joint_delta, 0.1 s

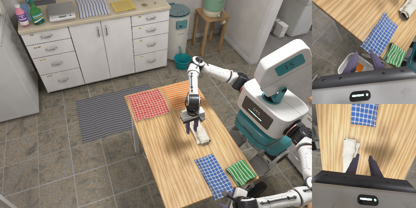R joints 115 35 -104 94 115 -89 -25, 462 -150 912, -5 6 -100, 99 -16 -6, 37. L joints 103 45 -104 65 126 -89 -33, 538 260 873, -12 -42 -90, -76 -54 35, 46. Torso joints 229. Base. Camera 1053 468 2077, -32 -58 -75, -88 48 1

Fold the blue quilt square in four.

L476532509510533518546504 B500500500
